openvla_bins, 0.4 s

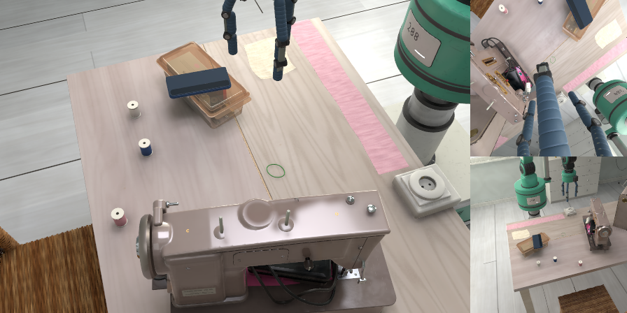R 51 -176 786, 2 59 81, -32 -76 56, 96. Camera 965, -1 -59 -81

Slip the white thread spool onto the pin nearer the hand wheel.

83 124 186 128 128 128 170
